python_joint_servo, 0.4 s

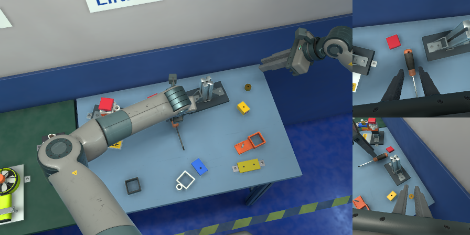R joints 54 43 -46 98 -105 69 -14, 717 -192 198, 38 53 -76, 81 -58 0, 18. L joints 79 32 -98 101 -119 72 76, 659 139 72, 28 -1 -96, 3 -100 2, 42. Torso joints 763. Base. Camera 154 213 1123, 43 -7 -90, -22 -98 -3
right.servo_j([0.940, 0.749, -0.808, 1.705, -1.836, 1.212, -0.248])
right.gripper.move(0.018)
left.servo_j([1.376, 0.563, -1.718, 1.760, -2.069, 1.262, 1.335])
left.gripper.move(0.042)
torso.move(0.763)
base.move(0.000, 0.000, 0.000)

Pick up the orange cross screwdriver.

right.servo_j([0.941, 0.749, -0.807, 1.705, -1.834, 1.213, -0.250])
left.servo_j([1.364, 0.537, -1.719, 1.731, -2.062, 1.294, 1.388])
